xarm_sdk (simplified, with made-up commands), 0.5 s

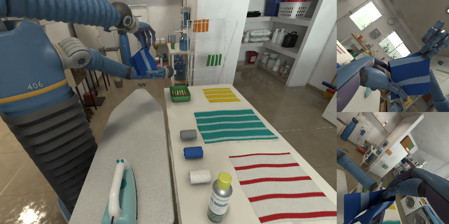R 372 456 1331, -12 39 -91, -27 87 40, 1, tips 18 32 144, 23 49 142, 6 48 141, -10 80 137. L 371 436 1222, -27 -94 23, -96 24 -14, 39, tips 15 -2 143, 15 -76 142, 6 -35 80, -9 -32 71. Camera 1014 -113 1514, -55 62 -55, 76 65 -3
right.set_servo_cartesian([372.2, 456.0, 1330.6, 156.1, 0.0, -162.9])
right.set_gripper_position(8)
right.move_thumb(17.6, 32.5, 143.9)
right.move_index(23.0, 49.3, 141.8)
right.move_middle(6.0, 47.9, 140.6)
right.move_ring(-10.3, 80.3, 137.3)
left.set_servo_cartesian([371.1, 435.9, 1221.6, -31.5, -74.4, 106.5])
left.set_gripper_position(284)
left.move_thumb(14.7, -1.6, 143.0)
left.move_index(14.8, -75.9, 142.3)
left.move_middle(6.4, -34.9, 80.3)
left.move_ring(-8.5, -31.6, 70.7)

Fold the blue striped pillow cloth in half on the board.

right.set_servo_cartesian([372.1, 456.0, 1330.6, 156.2, -0.1, -162.9])
right.set_gripper_position(2)
right.move_thumb(18.1, 36.0, 143.5)
right.move_index(22.2, 46.8, 140.2)
right.move_middle(5.9, 46.1, 139.8)
right.move_ring(-10.3, 80.0, 137.3)
left.set_servo_cartesian([380.7, 442.4, 1219.8, -31.4, -74.4, 106.4])
left.set_gripper_position(488)
left.move_thumb(14.8, 16.7, 141.7)
left.move_index(14.8, -99.8, 142.5)
left.move_middle(6.5, -34.5, 80.6)
left.move_ring(-8.5, -31.6, 70.9)
